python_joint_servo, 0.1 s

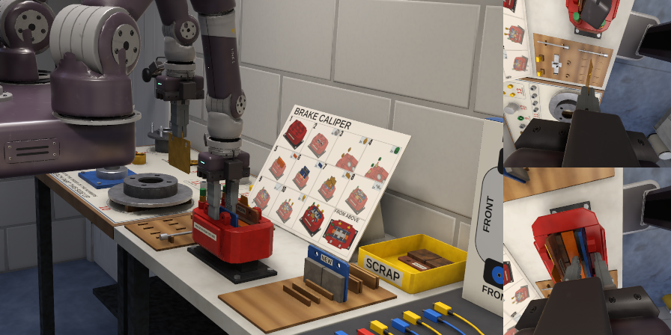R joints -28 42 34 89 1 15 117, 390 -12 110, 0 1 -100, -100 0 0, 28. L joints 0 22 23 112 0 21 -90, 394 189 237, 0 0 -100, -100 0 0, 1. Torso joints 850. Base. Camera -314 -1185 557, 53 81 -25, 84 -54 4
right.servo_j([-0.490, 0.740, 0.597, 1.546, 0.020, 0.255, 2.041])
right.gripper.move(0.028)
left.servo_j([-0.001, 0.392, 0.408, 1.961, 0.001, 0.375, -1.568])
left.gripper.move(0.001)
torso.move(0.850)
base.move(0.000, 0.000, 0.000)

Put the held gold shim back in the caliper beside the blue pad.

right.servo_j([-0.490, 0.713, 0.593, 1.565, 0.016, 0.268, 2.045])
left.servo_j([-0.002, 0.391, 0.408, 1.963, 0.001, 0.375, -1.568])
left.gripper.move(0.000)
